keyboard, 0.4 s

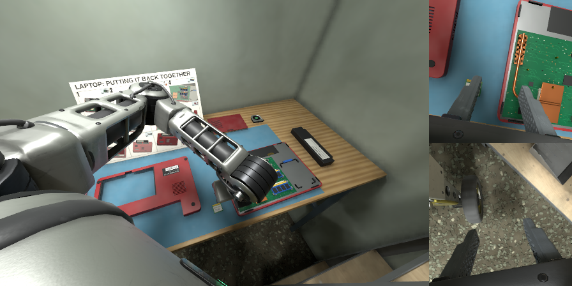R 213 850 -279, 12 99 10, 94 -8 -33, 60. L 45 424 206, -10 93 35, 96 -1 29, 50. Base. Head 28 47. Camera 1348, 0 73 68, 100 0 0

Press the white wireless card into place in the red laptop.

L> a31 f16 s17 z5
